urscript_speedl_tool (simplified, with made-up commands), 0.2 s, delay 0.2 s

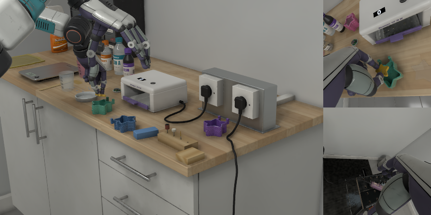R -95 285 1068, 0 100 0, 99 0 -12, 93, tips 15 -10 122, 21 103 119, 4 105 123, -13 105 119, -28 101 98. L -238 553 1688, -13 96 -25, -42 -28 -86, 0, tips 22 -54 115, 21 -85 122, 7 -36 87, -9 -32 81, -18 -32 72. Camera 627, -1 34 94, 100 3 0

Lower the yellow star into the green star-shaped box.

right: speedl(in_tool([0.000, 0.000, 0.000, 0.00, 0.00, 0.00]), a=5)
right: rq_move(0)
right: set_thumb([0.000, 0.000, 0.000])
right: set_index([0.000, 0.000, 0.000])
right: set_middle([0.000, 0.000, 0.000])
right: set_ring([0.000, 0.000, 0.000])
right: set_little([0.000, 0.000, 0.000])
left: speedl(in_tool([0.001, -0.008, 0.044, 0.00, 0.00, 0.00]), a=5)
left: rq_move(255)
left: set_thumb([0.000, 0.000, 0.000])
left: set_index([0.000, 0.000, 0.000])
left: set_middle([0.000, 0.000, 0.000])
left: set_ring([0.000, 0.000, 0.000])
left: set_little([0.000, 0.000, 0.000])
